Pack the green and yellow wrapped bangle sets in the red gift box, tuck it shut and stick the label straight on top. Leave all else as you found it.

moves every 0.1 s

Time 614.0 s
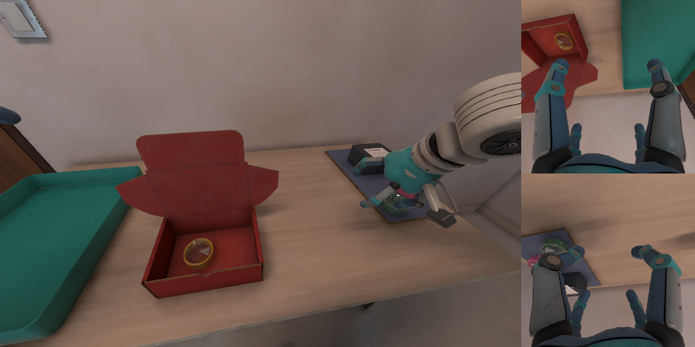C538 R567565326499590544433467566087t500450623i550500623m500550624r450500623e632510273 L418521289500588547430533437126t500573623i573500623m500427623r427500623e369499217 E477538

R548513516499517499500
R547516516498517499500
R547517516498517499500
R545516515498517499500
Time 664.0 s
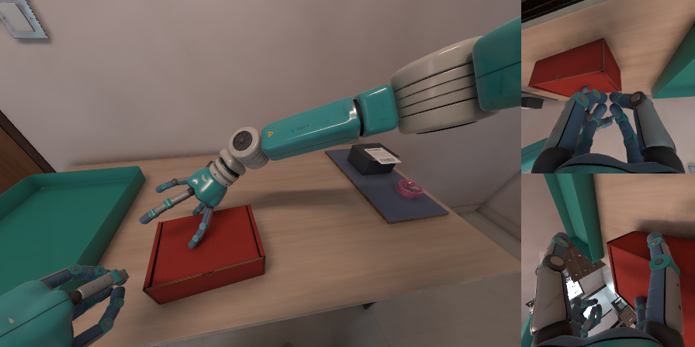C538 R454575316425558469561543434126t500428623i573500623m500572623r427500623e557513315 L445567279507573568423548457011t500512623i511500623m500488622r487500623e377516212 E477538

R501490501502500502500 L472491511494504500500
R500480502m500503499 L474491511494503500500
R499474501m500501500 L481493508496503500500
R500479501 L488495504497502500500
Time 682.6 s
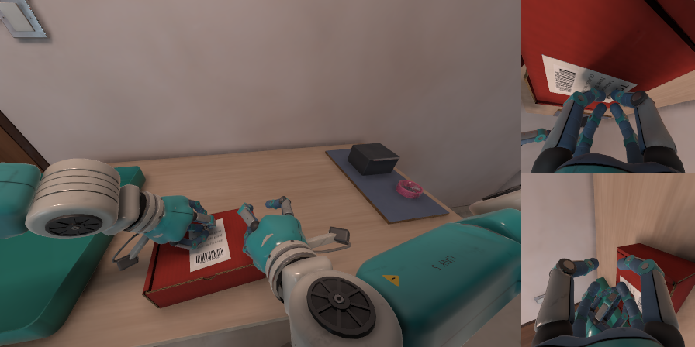C538 R501565307475544586440563451040t500473623i526500623m500527623r473500623e583539285 L469579311540582541409540509014t500514624i514500623m500487623r487500623e395504251 E477538

R531484526e533482516 Lt500501501i499500500
R527486522501500501500e529482514 L503499497
R521489517e523485510 L504493495
R513492510 L505491491
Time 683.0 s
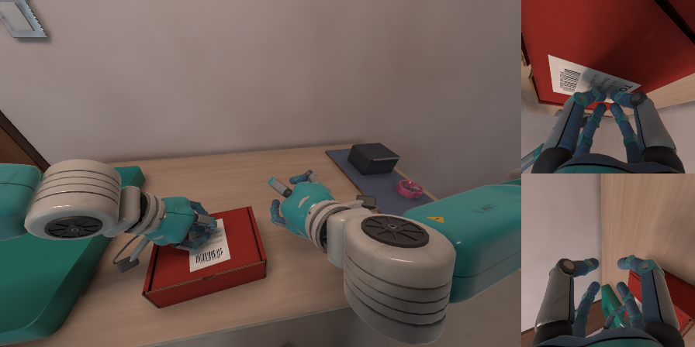C538 R513559317475543587440563451040t500473623i527500623m500527623r473500623e595531290 L470578310540582540409540509014t500514624i513500623m500487623r487500623e394504251 E477538

R505496504 L507495485t500499500
L507502485t500498499
R500499499 L504507492
L501506498
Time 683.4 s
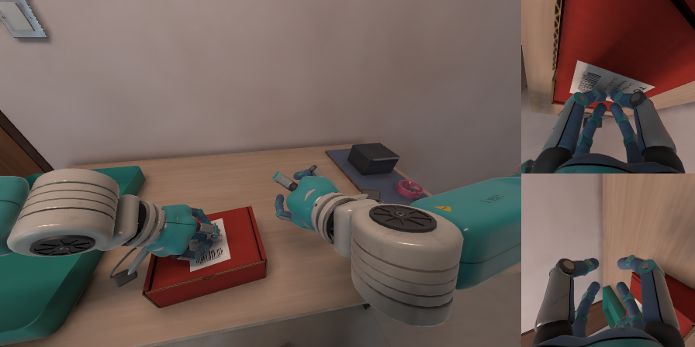C538 R514559318475543587440563451040t500473623i527500623m500527623r473500623e597530291 L472579305540582541409540508013t500513624i513500623m500487623r487500623e394506249 E477538

L500503499
hold
hold
L501498498t500502501
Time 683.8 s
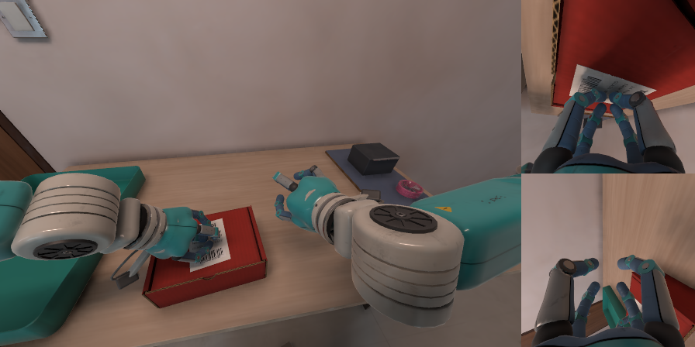C538 R514559318475543587440563451040t500473623i527500623m500527623r473500623e597530291 L472579305540582541409540509011t500511623i512500623m500487623r487500623e394507248 E477538

L501492496
L502490491t500502501
L504495484
L505502484t500500499
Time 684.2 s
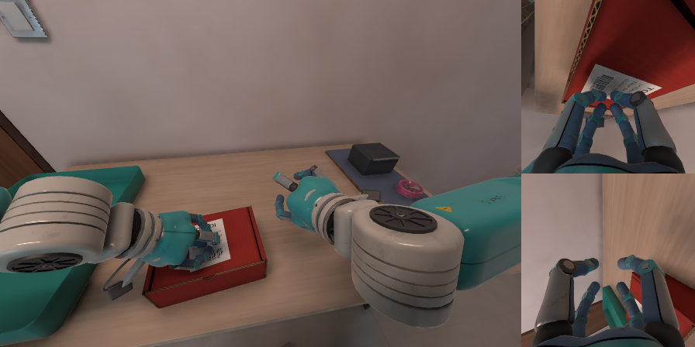C538 R514559318475543587440563451040t500473623i527500623m500527623r473500623e597530291 L474578300540582540409540508013t500513624i512500623m500487623r487500623e393507247 E477538

L503507492
L501507498t500499500
hold
L500500499t500501501
hold
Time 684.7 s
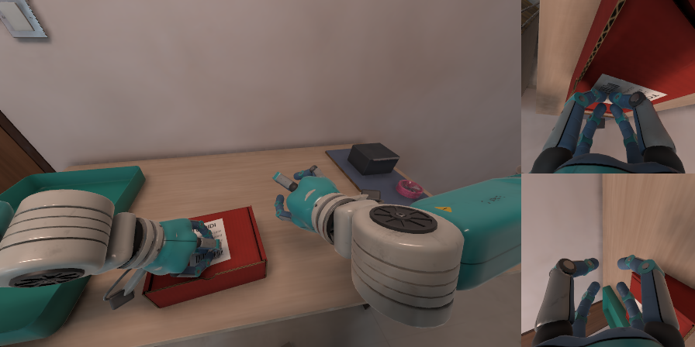C538 R514559318475543587440563451040t500473623i527500623m500527623r473500623e597530291 L474580299540582541409540509011t500511623i512500623m500487623r487500623e393509245 E477538

L500497498
L498491497t500502501
L494483497t500510501i509500500m500492500r492500500
L490477495t500514500i514500500m500486500r486500500
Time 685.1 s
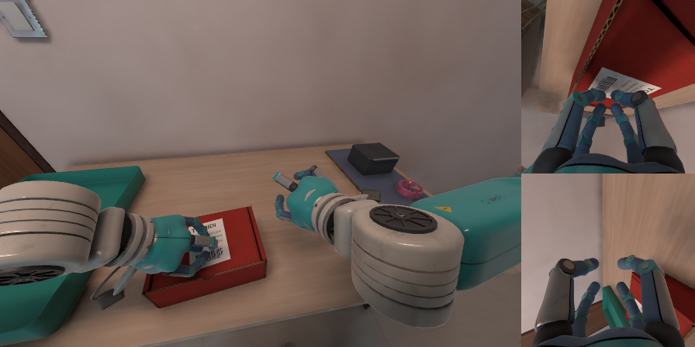C538 R514559318475543587440563451040t500473623i527500623m500527623r473500623e597530291 L472575298540582541409540509020t500517624i516500623m500484623r484500623e391507245 E477538

L482476494i513500500
L470480494
L463484495e473473486
L461486494e474471484
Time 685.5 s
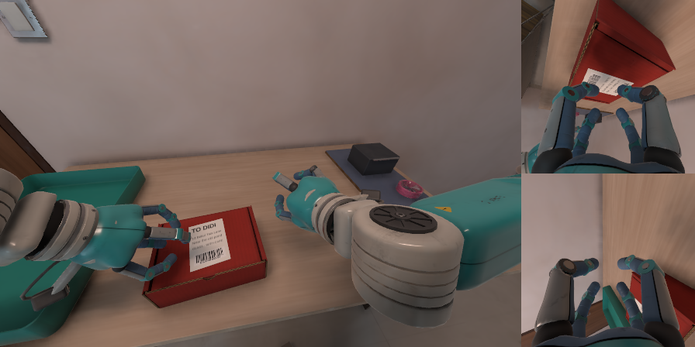C538 R514559318475543587440563451040t500473623i527500623m500527623r473500623e597531291 L459567296540582541409540509039t500526623i526500623m500474623r474500623e381498240 E477538

L460486495
L460486495
L460487495
L461487495
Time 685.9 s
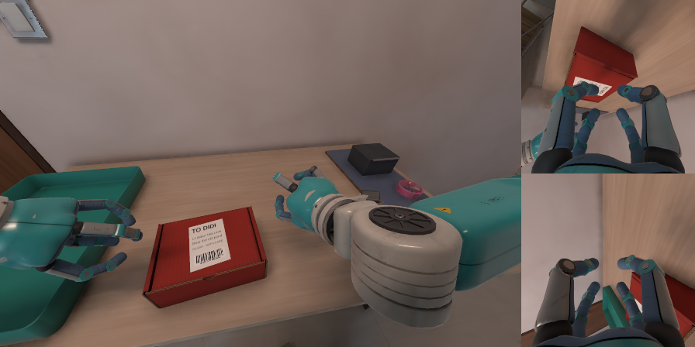C538 R514559318475543587440563451040t500473623i527500623m500527623r473500623e597530291 L441562294540582541409540509040t500526623i526500623m500473623r473500623e371485232 E477538

L465488495
L473490496
L484493497
L493497499
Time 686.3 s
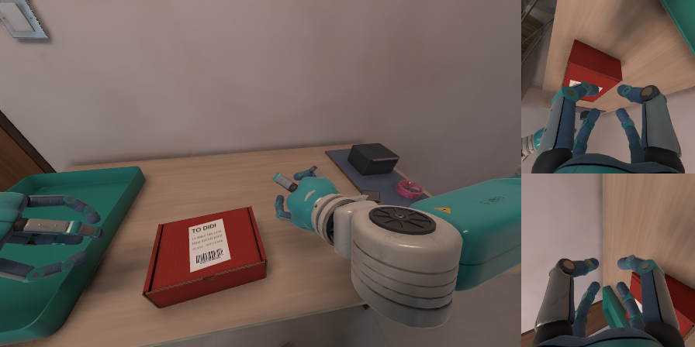C538 R514559318475543587440563451040t500473623i527500623m500527623r473500623e597531291 L431559293540582541409540509040t500526623i527500623m500473623r473500623e367476227 E477538

hold
hold
hold
hold
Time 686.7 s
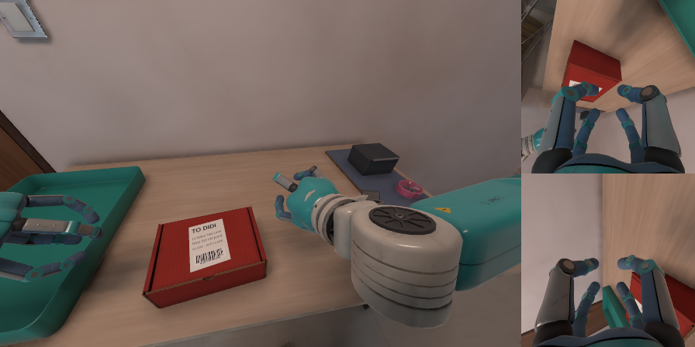C538 R514559318475543587440563451040t500473623i527500623m500527623r473500623e597531291 L431559293540582541409540509040t500526623i527500623m500473623r473500623e367476227 E477538

hold
L501499499
hold
L501499499
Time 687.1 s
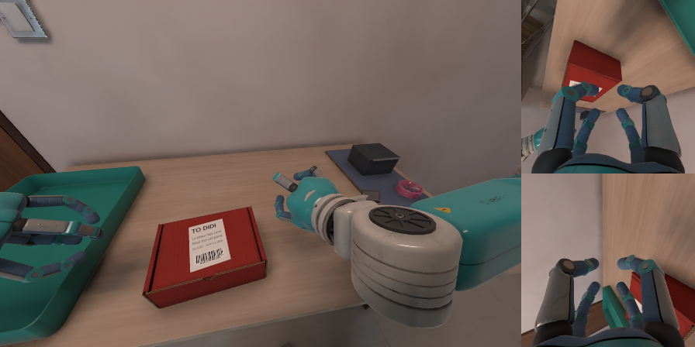C538 R514559318475543587440563451040t500473623i527500623m500527623r473500623e597531291 L431559293540582541409540509040t500526623i527500623m500473623r473500623e367476227 E477538

hold
hold
hold
hold
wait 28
done
